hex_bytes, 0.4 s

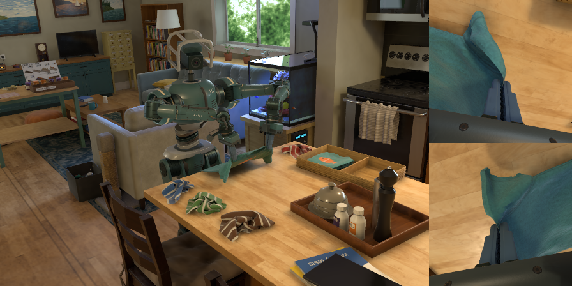R 55 714 1813, 20 98 8, -55 4 83, 3. L 229 719 1940, -15 97 -17, 63 -5 -78, 3. Base. Camera 843, -2 33 94, 100 5 0

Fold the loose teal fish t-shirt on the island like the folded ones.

8355F99A585184F867F8283BA019A77CA8547ABF7C800800800
